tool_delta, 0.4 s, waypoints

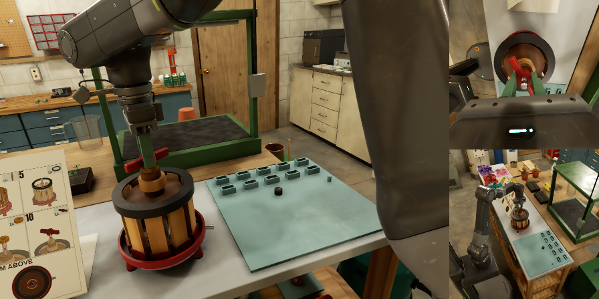R -176 230 498, 0 100 0, -43 0 90, 29. Base. Camera 471, -3 41 91, 100 7 0

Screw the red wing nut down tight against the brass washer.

R499500500500500536471 B500500500
